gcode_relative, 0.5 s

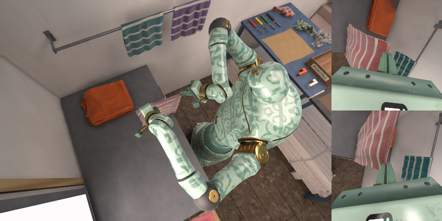R 403 -7 1254, 71 -23 -66, 63 -20 75, 3. L 584 122 1264, 54 -51 -67, 48 -46 75, 3. Base. Camera 430 398 1996, 5 -36 -93, -99 -17 1

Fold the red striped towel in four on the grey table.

T1 G91 G1 X-22.7 Y34.6 Z-40.1 A4.1 B10.0 C-5.2 S1.0
T2 G91 G1 X-23.7 Y33.7 Z-39.8 A7.7 B7.7 C-1.7 S0.5
